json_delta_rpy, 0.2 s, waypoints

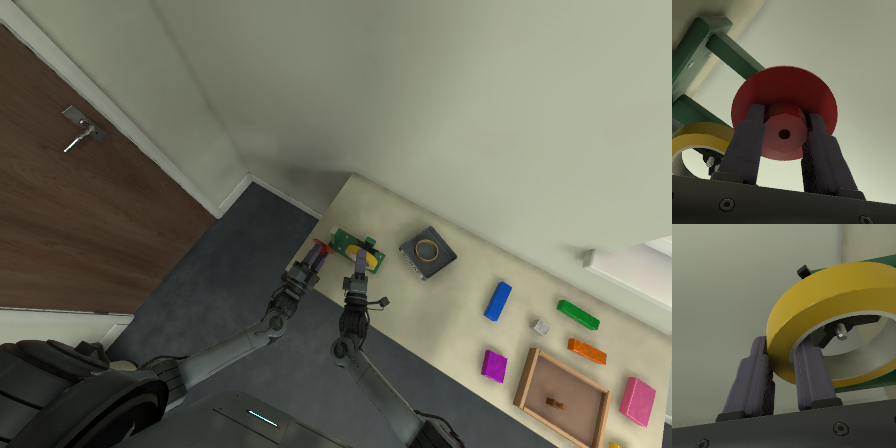R 439 28 141, 97 24 0, 0 0 -100, 21. L 410 159 105, 99 -17 0, 9 52 85, 33. Base. Camera 213 22 931, 35 14 -93, 38 -92 0

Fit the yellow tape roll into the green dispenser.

{"right": {"position": {"x": 8.2, "y": -1.3, "z": -0.1}, "grip": 0.09}, "left": {"position": {"x": 0.2, "y": -0.6, "z": -0.1}, "rotation": {"roll": 0.1, "pitch": 0.0, "yaw": 0.0}, "grip": 0.23}, "base": {"forward": -0.2, "left": -0.1, "turn_left": 0.0}}
